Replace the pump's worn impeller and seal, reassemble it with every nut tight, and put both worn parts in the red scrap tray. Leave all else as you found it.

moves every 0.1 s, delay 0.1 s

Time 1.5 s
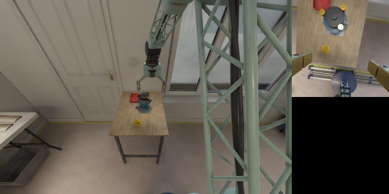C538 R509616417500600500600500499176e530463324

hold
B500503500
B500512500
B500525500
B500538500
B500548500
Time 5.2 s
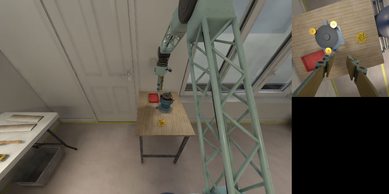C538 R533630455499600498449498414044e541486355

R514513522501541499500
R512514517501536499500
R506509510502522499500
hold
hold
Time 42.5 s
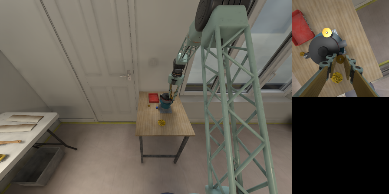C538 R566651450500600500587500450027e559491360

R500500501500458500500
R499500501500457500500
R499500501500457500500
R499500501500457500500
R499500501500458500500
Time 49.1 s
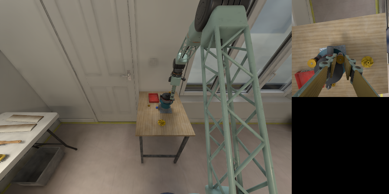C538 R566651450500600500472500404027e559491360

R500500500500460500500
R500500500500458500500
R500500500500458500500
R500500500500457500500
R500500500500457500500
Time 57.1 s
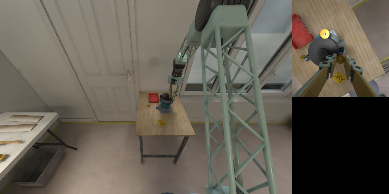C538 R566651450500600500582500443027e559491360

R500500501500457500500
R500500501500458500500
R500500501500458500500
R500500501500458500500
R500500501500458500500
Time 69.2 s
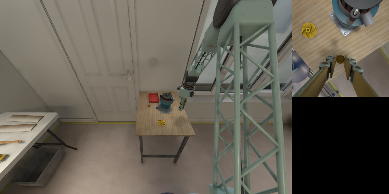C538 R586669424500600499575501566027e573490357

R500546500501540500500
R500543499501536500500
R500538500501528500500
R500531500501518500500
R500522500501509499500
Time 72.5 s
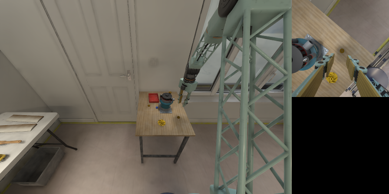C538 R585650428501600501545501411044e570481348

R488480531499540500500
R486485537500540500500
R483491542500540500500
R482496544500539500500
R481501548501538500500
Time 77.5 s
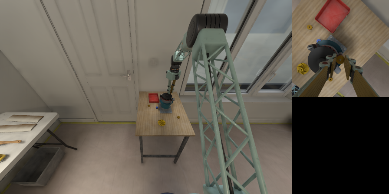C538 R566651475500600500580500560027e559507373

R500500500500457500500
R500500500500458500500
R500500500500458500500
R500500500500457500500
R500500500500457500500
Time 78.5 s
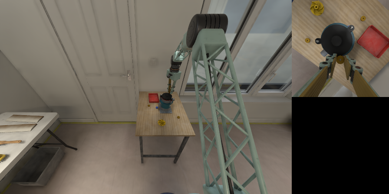C538 R566651475500600500443500582027e559507373

R500500500500457500500
R500500500500458500510
R500500500500468500500
R500500500500485500500
hold
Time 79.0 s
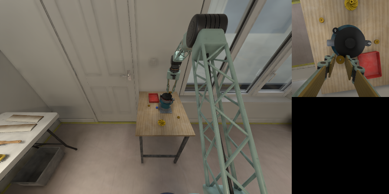C538 R566651474500600500404500528037e559507373

hold
R500500500500511500500
R500500500500527500500
R500500500500539500500
R500500500500542500500
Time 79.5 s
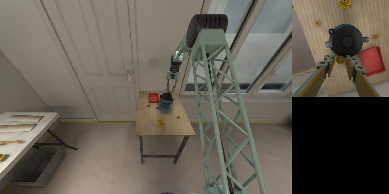C538 R566651474500600500414500550037e559507373

R500500500500542500500
R500500500500542500500
R500500500500543500500
R500500500500542500500
R500500500500542500500
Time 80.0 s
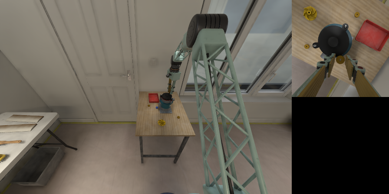C538 R566651475500600500473500596037e559507373

R500499500500542500500
R500499500500542500500
R500500500500542500500
R500501500500542500500
R500500500499542500500
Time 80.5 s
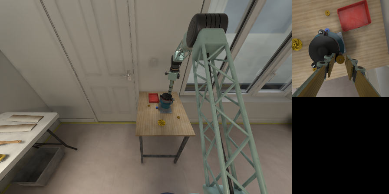C538 R566651475500600500547500588037e559507373

R500500500499542500500
R500500501500542500500
R500500500500542500500
R500499500500542500500
R500500500500542500500
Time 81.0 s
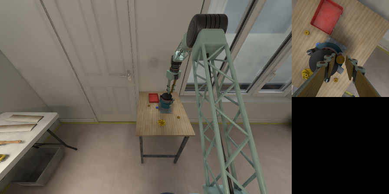C538 R566651475500600500595500531037e559507373

R500500500500543499500
R500500500500543500500
R500500500500542500500
R500500500500542500500
R499500500500542500500
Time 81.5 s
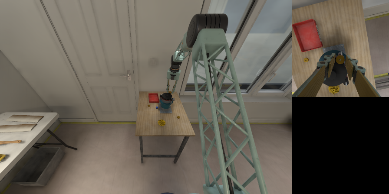C538 R567651475500600500590500456037e559507373

R500500500500542500500
R500500500500542500500
R500500500500542500500
R500500500500542500500
R500500500500542500500
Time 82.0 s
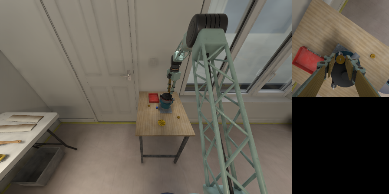C538 R566651475500600500535500406037e559507373

R500500500500542500500
R500500500500541500500
R500500500500528500500
R500500500500512500500
hold
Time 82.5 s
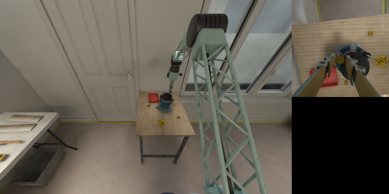C538 R566651475500600500473500404037e559507373

hold
R500500500500500500481
hold
hold
hold
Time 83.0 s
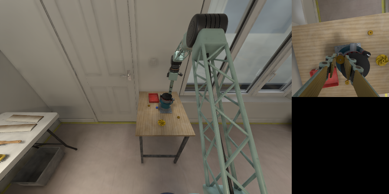C538 R566651475500600500472500404028e559507373

R500500500500498500500
R500500500500486500500
R500500500500470500500
R500500500500460500500
R500500500500458500500
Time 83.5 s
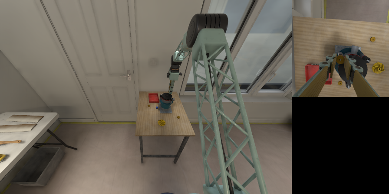C538 R566651475500600500500500400027e559507373

R500500500500458500500
R500500500500458500500
R500500500500457500500
R500500500500458500500
R500500500500458500500
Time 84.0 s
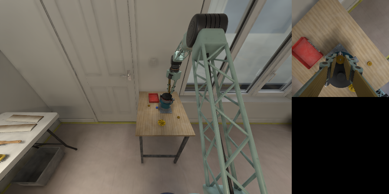C538 R566651475500600500569500428027e559507373

R500500500500458500500
R500500500500458500500
R500500500500458500500
R500500500500457500500
R500500500500457500500
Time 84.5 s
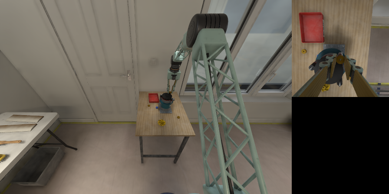C538 R566651475500600500600500495027e559507373

R500500500500458500500
R500500500500458500500
R500500500500458500500
R500500500500458500500
R500500500500458500500
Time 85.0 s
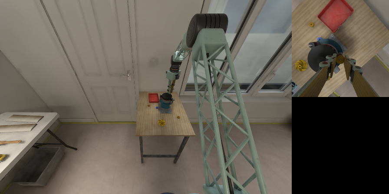C538 R566651475500600500575500566027e559507373

R500500500500458500500
R500500500500457500500
R500500500500457500500
R500500500500458500500
R500500500500458500500
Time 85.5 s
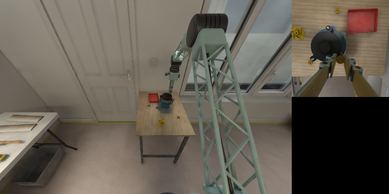C538 R566651475500600500508500600027e559507373

R500500500500458500500
R500500500500458500500
R500500500500458500500
R500500500500458500500
R500500500500458500500
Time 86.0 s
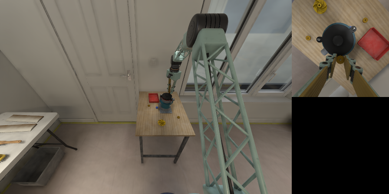C538 R566651475500600500437500578027e559507373

R500500500500457500500
R500500500500460500510
R500500500500475500500
R500500500500491500500
hold
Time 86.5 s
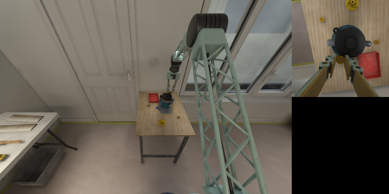C538 R566651475500600500404500528033e559507373

R500500500500503500500
R500500500500517500500
R500500500500533500500
R500500500500541500500
R500500500500542500500
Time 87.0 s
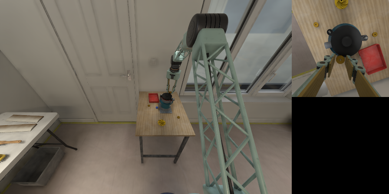C538 R566651475500600500417500556037e559507373

R500500500500542500500
R500500500500543500500
R500500500500542500500
R500500500500542500500
R500500500500542500500
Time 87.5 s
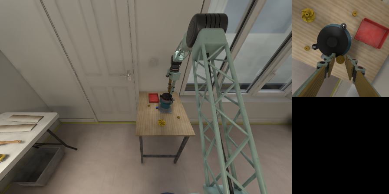C538 R566651475500600500478500598037e559507373

R500500500500542500500
R500500500500542500500
R500500500500542500500
R500500500500543500500
R500500500500543500500
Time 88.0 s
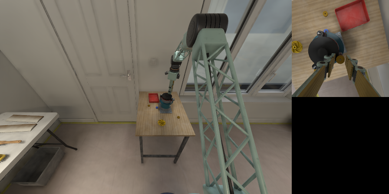C538 R566651475500600500552500585037e559507373

R500500500500542500500
R500500500500542500500
R500500500500542500500
R500500500500542500500
R500500500500542500500
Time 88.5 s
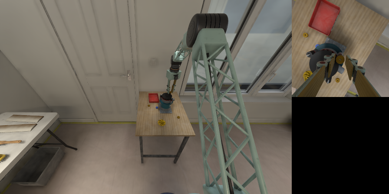C538 R567651475500600500597500525037e559507373

R500500500500542500500
R500500500500542500500
R500500500500542500500
R500500500500542500500
R500500500500542500500
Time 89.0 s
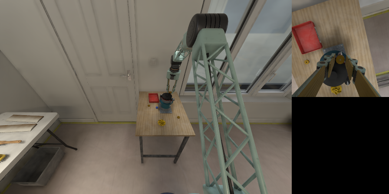C538 R567651475500600500587500451037e559507373

R500500500500542500500
R500500500500542500500
R500500500500542500500
R500500501500542500500
R500500501500542500500
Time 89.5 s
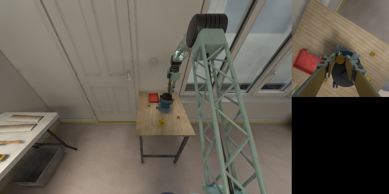C538 R567651474500600500529500404037e559507373

R500500500500542500500
R500500500500537500481
R500500500500522500500
R500500500500508500500
hold
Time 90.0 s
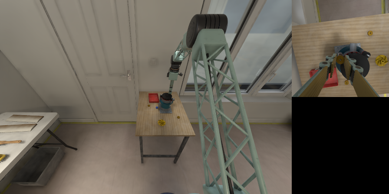C538 R567651475500600500472500404027e559507373

hold
hold
R500500500500494500500
R500500500500479500500
R500500500500465500500
R500500500500459500500
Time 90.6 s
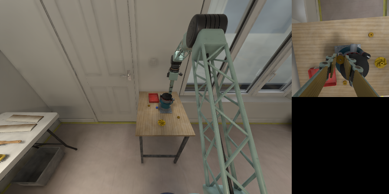C538 R567651475500600500484500401027e559507373

R500500500500458500500
R500500500500458501500
R500500500500458501500
R500500500500458500500
R500500500500457500500
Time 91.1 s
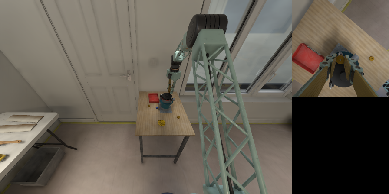C538 R566651475500600500556500417027e559507373

R500500500500458500500
R500500500500458500500
R500500500500458501500
R500500500500458501500
R500500500500458500500
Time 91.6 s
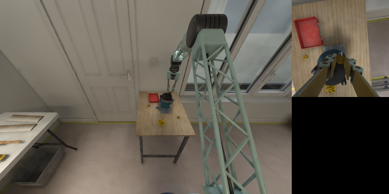C538 R566651475500600500598500479027e559507373

R500500500500457500500
R500500500500458501500
R500500500500458501500
R500500500500458501500
R500500500500458500500
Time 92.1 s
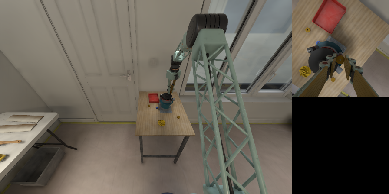C538 R566651475500600500585500552027e559507373

R500500500500458500500
R500500500500457500500
R500500500500457500500
R500500500500458500500
R500500500500458500500
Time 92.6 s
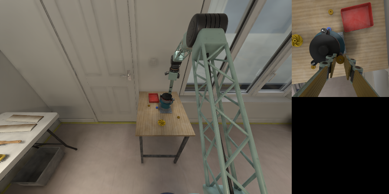C538 R566651475500600500525500597027e559507373

R500500500500458500500
R500500500500458500500
R500500500500458500500
R500500500500457500500
R500500501500458500500
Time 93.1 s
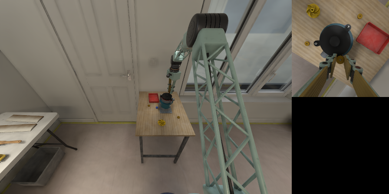C538 R566651474500600500451500587027e559507373

R500500501500458500500
R500500501500458500500
R500500501500465500500
R500500501500481500500
hold
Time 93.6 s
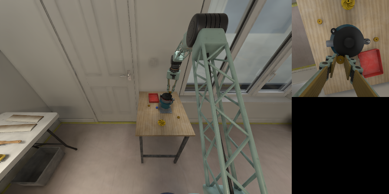C538 R566651474500600500405500532027e559507373

hold
R500500501500501500510
hold
hold
hold
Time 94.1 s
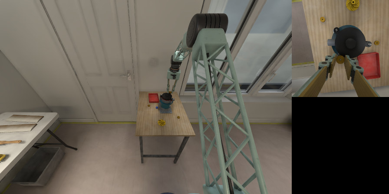C538 R566651475500600500404500527036e559507373

R500500500500502500500
R500500500500515500500
R500500500500531500500
R500500500500541500500
R500500500500543500500
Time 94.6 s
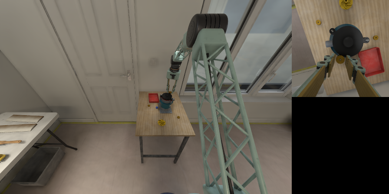C538 R566651475500600500412500547037e559507373

R500500500500543500500
R500500500500542500500
R500500500500542500500
R500500500500542500500
R500500500500542500500
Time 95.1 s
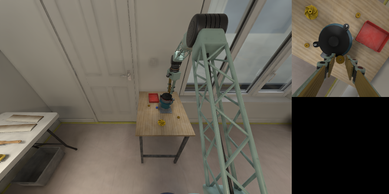C538 R566651475500600500470500595037e559507373

R500500500500542500500
R500500500500542500500
R500500500500542500500
R500500500500542500500
R500500500500542500500
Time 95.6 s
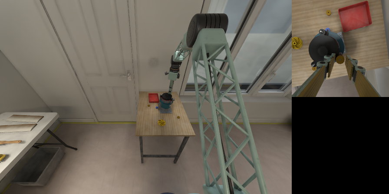C538 R566651475500600500544500590037e559507373

R500500500499542500500
R500500500499542500500
R500500500500542500500
R500499500500542500500
R500499500500543500500
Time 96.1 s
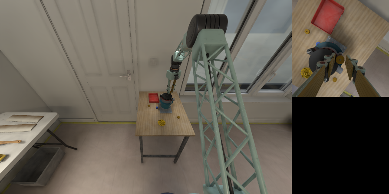C538 R566651475500600500594500534037e559507373

R500501500500543500500
R500500500500542500500
R500500500500542500500
R500500500500542500500
R500500500500542500500
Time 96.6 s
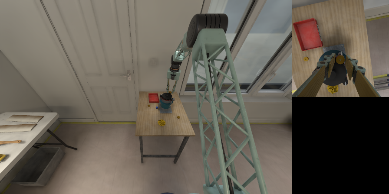C538 R567651475500600500591500459037e559507373

R500500500500542500500
R500500500500542500500
R500500500500542500500
R500500500500542500500
R500500500500542500500
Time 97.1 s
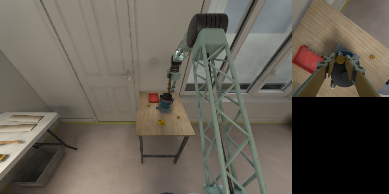C538 R567651475500600500538500407037e559507373

R500500500500542500500
R500500500500538500481
R500500500500524500500
hold
hold
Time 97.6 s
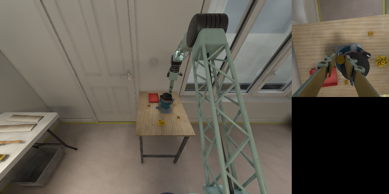C538 R567651475500600500473500404028e559507373

hold
hold
R500500500500496500500
R500500500500481500500
R500500500500466500500
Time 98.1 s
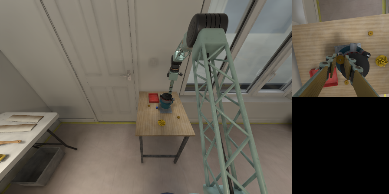C538 R567651475500600500476500403027e559507373

R500500500500458500500
R500499500500457500500
R500499500500457500500
R500499500500457500500
R500499500500457500500
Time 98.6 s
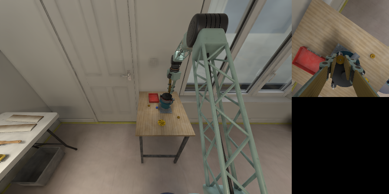C538 R567651475500600500549500413027e559507373

R500499500500458500500
R500499500500458500500
R500499500500457500500
R500499500500457500500
R500499500500457500500
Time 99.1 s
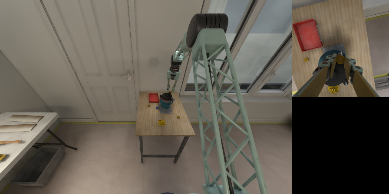C538 R566651475500600500596500472027e559507373

R500499500500458500500
R500499500500457500500
R500499500500457500500
R500499500500457500500
R500499500500458500500
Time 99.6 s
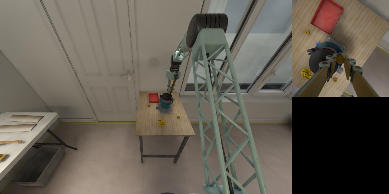C538 R566651475500600500588500547027e559507373

R500499500500458500500
R500499500500457500500
R500499500500457500500
R500499500500457500500
R500499500500457500500
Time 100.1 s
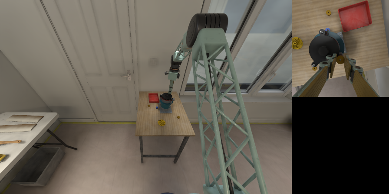C538 R566651475500600500531500595027e559507373

R500499500500458500500
R500499500500458500500
R501499500500457500500
R501499500500457500500
R500499500500458500500
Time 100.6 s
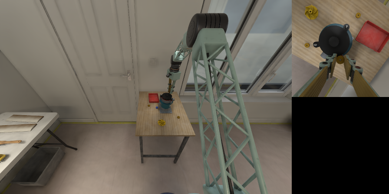C538 R566651474500600500455500589027e559507373

R500499500500458500500
R500500500500457500500
R500499500500465500500
R500497500500481500500
R500496500
